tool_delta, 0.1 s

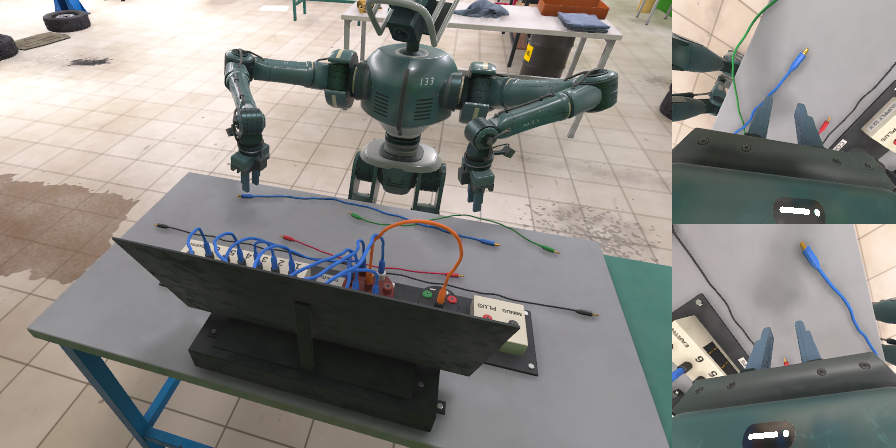R -244 646 935, -15 98 9, 50 -1 86, 32. L 379 639 842, 16 99 0, 7 -1 -100, 32. Base. Camera 779, 0 65 76, 100 -1 0

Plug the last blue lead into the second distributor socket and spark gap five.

R509519513502514489500 L503498513498514510500 B500500500
